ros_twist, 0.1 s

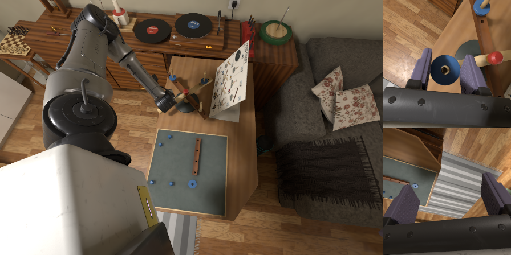R 545 -251 513, 0 0 -100, 0 -100 0, 94. L 240 550 215, 8 73 -68, 99 -11 0, 44. Base. Head 66 68. Camera 183 53 907, 16 35 -92, 91 -41 0

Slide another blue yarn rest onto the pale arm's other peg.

right_twist: {linear: {x: 0.000, y: 0.000, z: 0.000}, angular: {x: 0.00, y: 0.00, z: 0.00}}
right_gripper: {position: 0.094}
left_twist: {linear: {x: 0.003, y: -0.003, z: -0.075}, angular: {x: 0.00, y: 0.00, z: 0.00}}
left_gripper: {position: 0.034}
cmd_vel: {linear: {x: 0.000, y: 0.000}, angular: {z: 0.00}}
head: {pan: 0.00, tilt: 0.00}
